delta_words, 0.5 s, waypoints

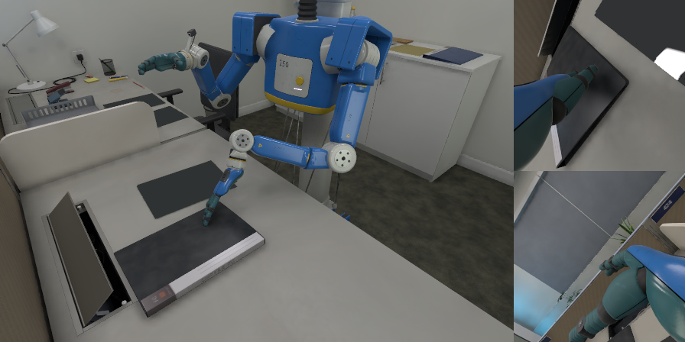R -296 259 952, 18 -7 -98, -98 5 -18, 96, tips 15 -12 123, 21 106 124, 4 106 125. L -87 658 746, 30 94 -16, 76 -13 64, 31, tips 55 -104 75, 25 -144 96, 2 -155 100. Camera 669, -1 57 82, 100 2 0

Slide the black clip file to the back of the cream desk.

R left 2 down 2 near 2 tipaway 0 L right 32 down 8 near 16 tipaway 1 tipright 1 close 2t500500500i504502502m505503504
